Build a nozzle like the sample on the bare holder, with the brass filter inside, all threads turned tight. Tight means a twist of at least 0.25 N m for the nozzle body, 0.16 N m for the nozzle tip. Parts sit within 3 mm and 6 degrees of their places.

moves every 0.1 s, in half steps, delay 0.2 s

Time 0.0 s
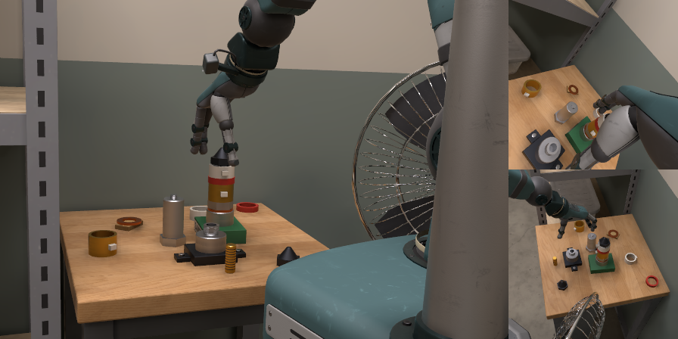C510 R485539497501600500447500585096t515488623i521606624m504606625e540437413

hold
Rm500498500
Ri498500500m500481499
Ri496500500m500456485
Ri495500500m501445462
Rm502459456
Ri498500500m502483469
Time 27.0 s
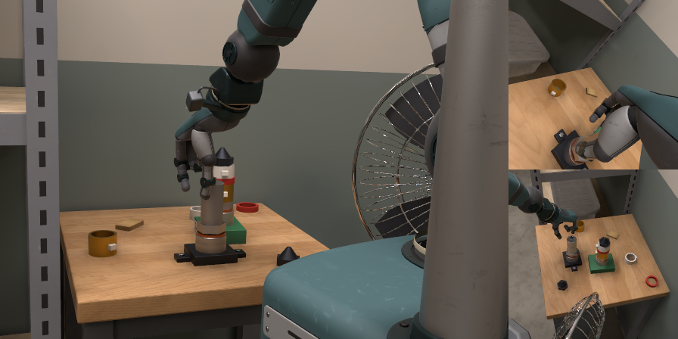C510 R484551488499600501445499583025t516521624i517577626m507543574e539437414

R455500548500496500500i499493499
R398500481502476499500i499499500
R400500421502470499500
R462500414t514508501
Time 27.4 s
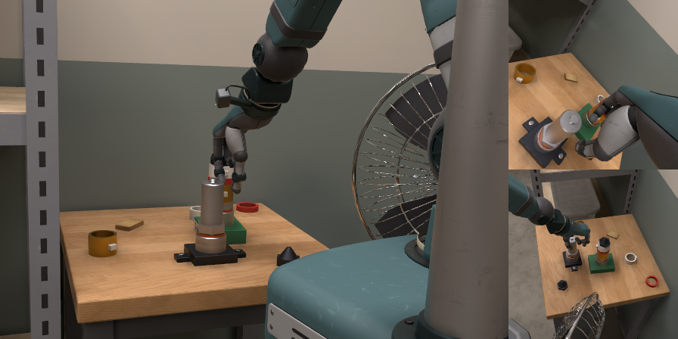C510 R488551500499600499451500587023t515521624i516573625m507544574e537439420

R549500456500506500500t511511500
R606502522498524501500t503503500
R602500580498530501500t501500500
R547504586t499499500i498488499
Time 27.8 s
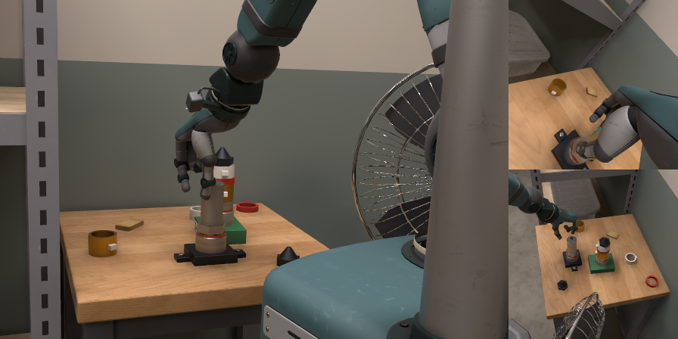C510 R481552487500600501442500582023t515521624i515574626m507543574e537437414

R455500548500496500500i499493499
R414500491502482499500i500498500
R440500445502482499500
R484500443504482495500t513505501i500501500
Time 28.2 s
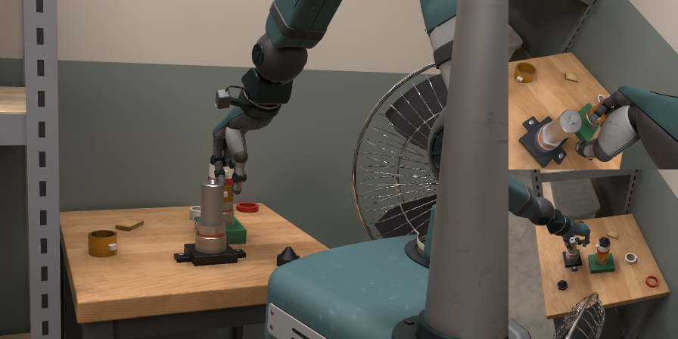C510 R485552500500600499449501586026t509518624i515573625m507543574e535440420

R511498478510480488500t519508502
R523502506515474481500t507504500
R516500510518468482500t501501500
R504498500515472485500t498499500
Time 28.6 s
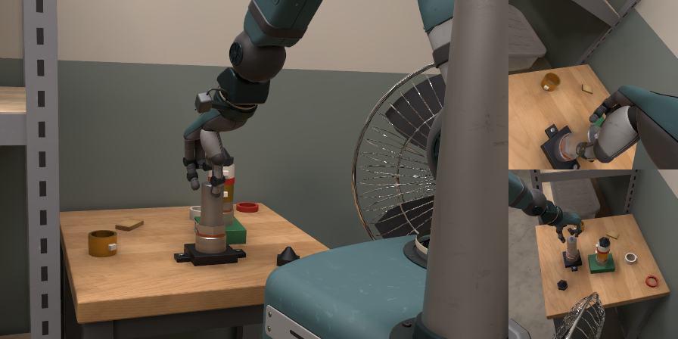C510 R482552492504600504439500579024t515520624i515573625m507544574e536438417

R499500498509484491500
hold
hold
hold
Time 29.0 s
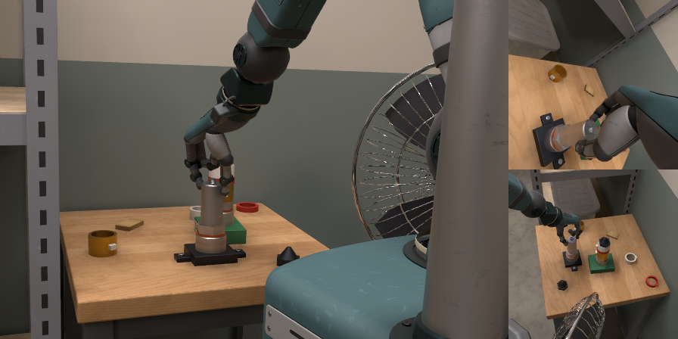C510 R484552494513598515425500566023t515520624i515573625m507544574e536438417

R499498498t500505500i500495500
hold
Rt500505500i500495500
R500500500498502501500t500504499i500496499
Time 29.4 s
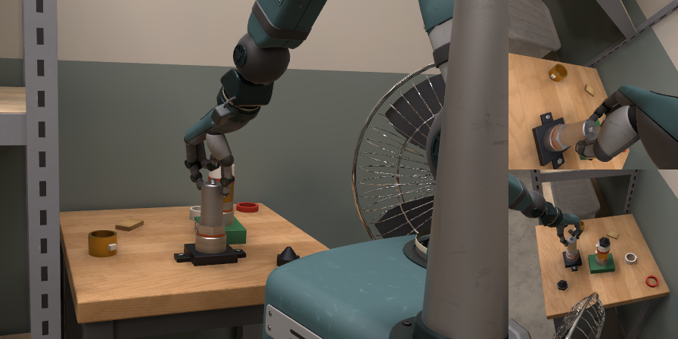C510 R484552494513598515425500566022t515521624i515573625m507543574e536438416

R501500502494510505500t501514497i502486497m500500498
R501500502491518509500t502523493i503478493m500500497
R501500502489522510500t503526492i504475492m500500497
R504500503490522512500t504527491i504475491m500500497
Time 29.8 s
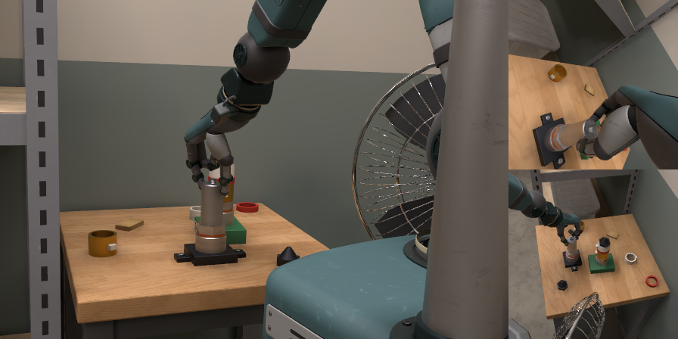C510 R484552493512598513427500568018t515524624i515570625m507543573e536438417

R504500503490522512500t505526492m500500497
R504500503490522512500i502475491m500500497
R504500503490524512500t506526492m500500497
R504500503491524514500
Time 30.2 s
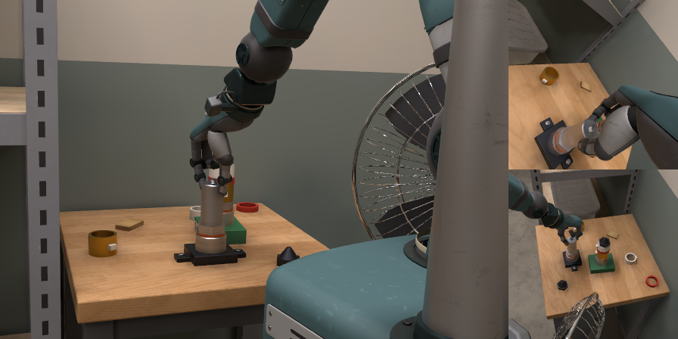C510 R484552493505600504439500579017t513525624i517569625m507544569e537438417

R504500503491524514500t507526492m500500497
R505500502491522514500
R505500502494522514500
R505500502494522514500i504475492m500501498
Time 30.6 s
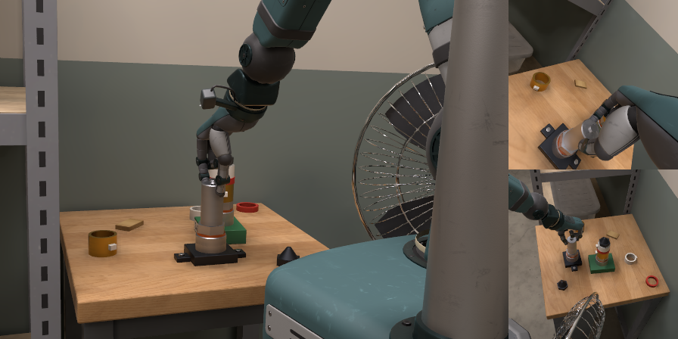C510 R484552494496600498453500588017t512524624i515568625m507544566e537438417

R505500502494522514500
R507500501494522514500t510526492
R505500502497514511500
Rt512526492
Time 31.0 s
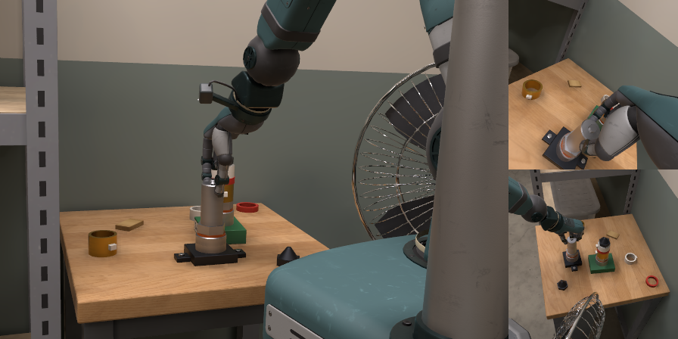C510 R484552494485599495466500594017t510525624i516569625m507544563e537438417

hold
R503500501500502500500t513526492
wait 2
Rt507514497i501487497
R501498502t499500500i500499500
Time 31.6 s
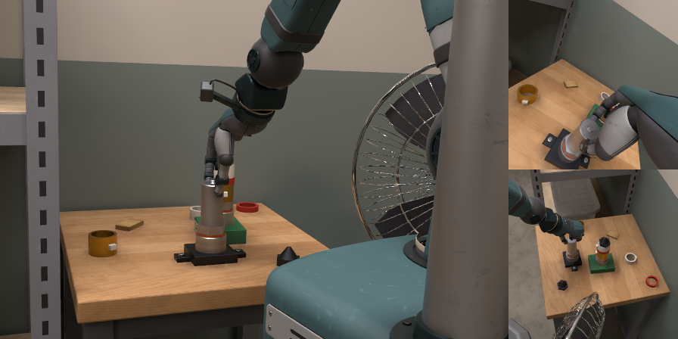C510 R485552494481598494472500596018t510524624i516570626m507545563e538438417

Rt500498500i500502500
R501496502t500496500i500504500
R496476500500498500500t502490500i500510500m500499503
R485458501501494497500t505476500i500522500m500500506
R451472501502482495500t505473500i500527499m500500506
R415502501504470491500t503475498i499521498m500500506
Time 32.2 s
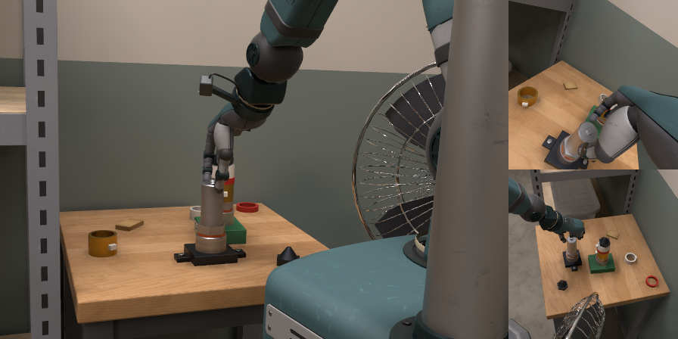C510 R484548494481598494471500596029t511517624i516577626m507544565e538438416

R397532502505466488500i499513498m499499505
R398550499505466488500t501493499m499499504
R402560497506468490500
R403566496507468492500
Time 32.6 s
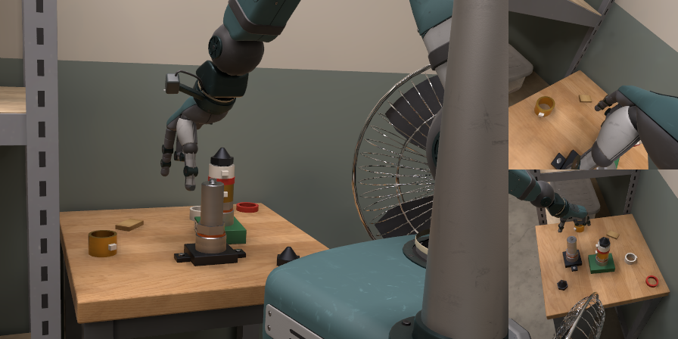C510 R465552494491599494450501587071t515488623i515605624m506543573e529442422

R405566495507470492500
R412560496508472494500
R433546497507480496500
R455532496504486498500
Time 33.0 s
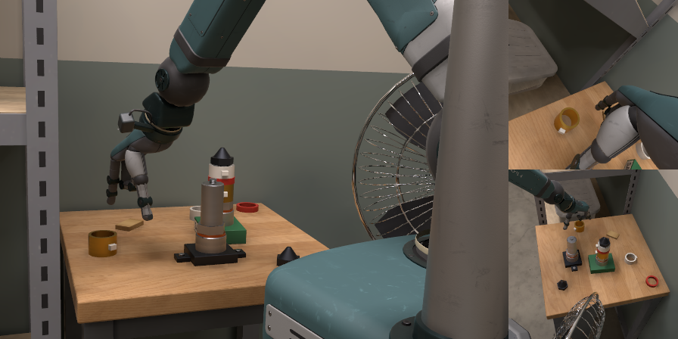C510 R446565494499600498432501574072t515488623i515605624m506543574e515452430

R476516497
hold
R499500498501500502500
hold
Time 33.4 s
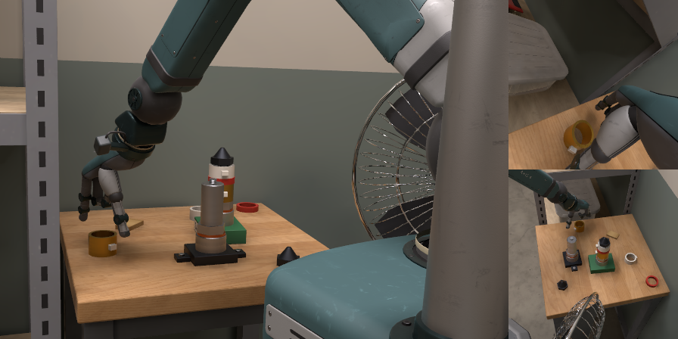C510 R440569494500600499428501569072t515488623i515605624m506543574e510456432

hold
hold
Ri501500500m500500505
Ri503501500m500503521
Ri505501500m498524542
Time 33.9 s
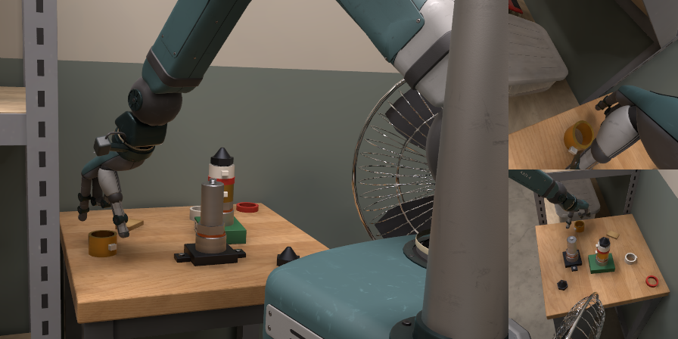C510 R440569494500600500428500569072t515488623i515605624m506543575e510456432

Ri505501500m498555544
Ri503500500m499553528
Rm501539508
Rm500518500
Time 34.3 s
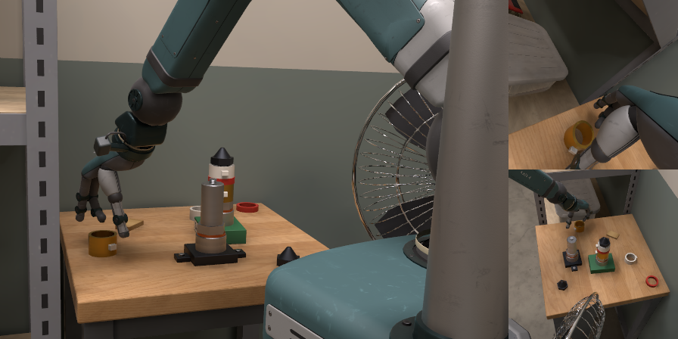C510 R440569494500600500428500569095t515488623i521606624m504589625e510456432

hold
R500502500t500505502i500492502m500494500
R500518500t500512502i500483502m500489500
R498532501i500485501m500489500
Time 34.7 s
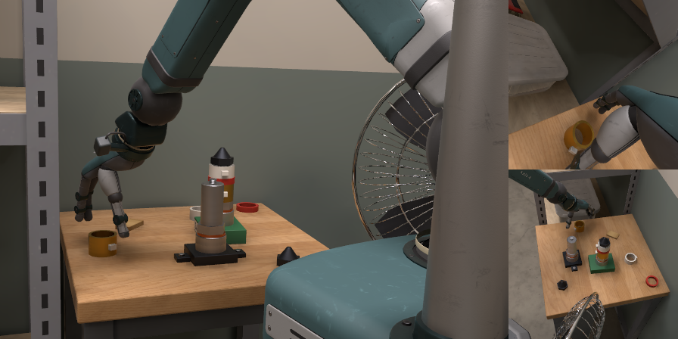C510 R440569494500600500428500569096t515488623i521606624m504606625e510456432

R499526503t500511500i500490499m500489499
Ri500491500m500488500
R502500499i500488500m500488500
Rt500504498i500488500m500488500
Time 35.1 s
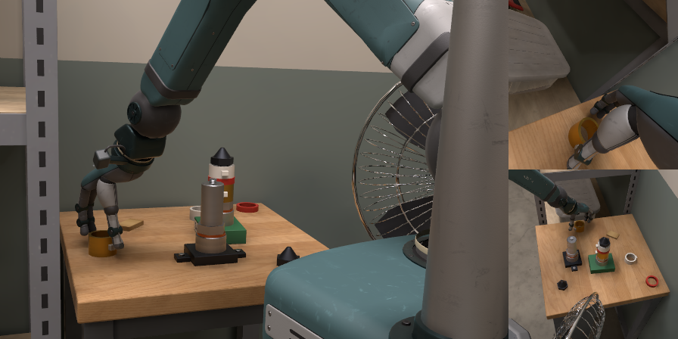C510 R440574494500600500428500570072t515502627i521588625m504591625e509459434

Rt500509500i500489500m500488500
Rt500512500i500495500m500488500
Rt500512500i500495500m500495500
Rt500511500i500501500m500496500
